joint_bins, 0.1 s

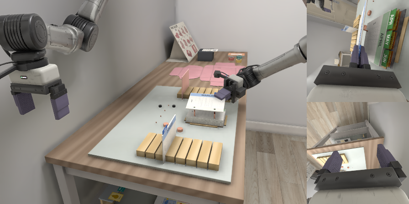R joints 35 15 -25 76 26 -103 20, 580 -222 1005, 0 0 -100, 0 -100 0, 94. L joints 6 42 -112 95 -98 -71 43, 89 135 867, 78 -58 -23, -28 0 -96, 3. Torso joints 641. Base. Camera 949 199 1224, -85 -34 -40, -34 94 -6

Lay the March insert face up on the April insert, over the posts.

128 128 128 128 128 128 128 255 128 127 128 125 128 128 130 0 128 128 128 128
